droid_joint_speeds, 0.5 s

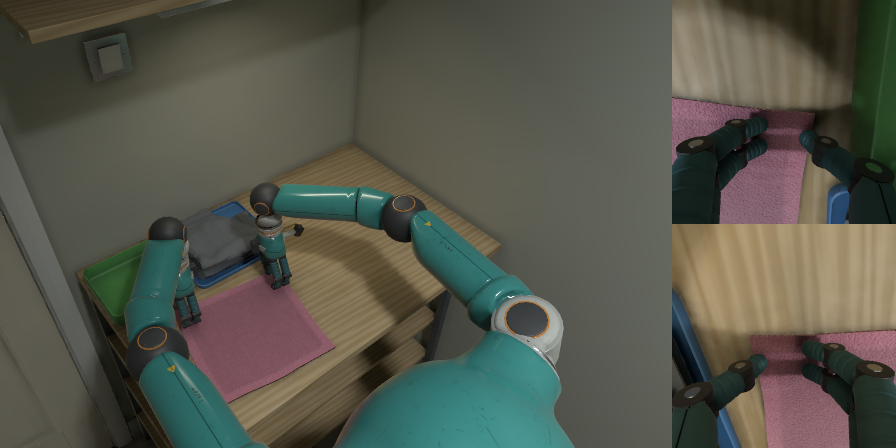R joints 110 36 -85 52 98 -83 -136, 642 -111 819, -3 -1 -100, -100 8 3, 31, tips 0 -24 145, 12 24 146, -12 24 146. L joints 107 29 -74 40 -92 88 29, 662 109 819, -3 1 -100, 100 -8 -3, 29, tips 0 23 145, 12 -23 147, -12 -23 146. Torso joints 399. Base. Camera -142 356 1820, 57 -47 -67, -61 -79 4

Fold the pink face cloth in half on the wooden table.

[0.00, 0.01, 0.00, 0.01, 0.00, 0.00, 0.01, 0.81, 0.000, 0.008, 0.000, 0.000, -0.010, 0.000, 0.000, -0.011, 0.002, 0.00, 0.01, 0.00, 0.01, 0.01, 0.01, 0.00, 0.81, 0.000, -0.008, -0.001, 0.000, 0.007, -0.002, 0.000, 0.009, -0.001, 0.000, 0.000, 0.000, 0.000]
